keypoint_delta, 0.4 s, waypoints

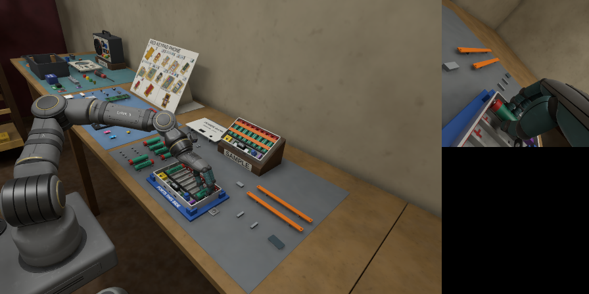R -16 473 551, 23 94 -26, 65 -34 -68, 14, tips 12 26 105, 20 52 105, 5 52 106. Base. Camera 508, 3 52 86, 100 -6 0

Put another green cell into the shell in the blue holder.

R500500501496502502504497494t500497500i500504500m500503500 B500500500
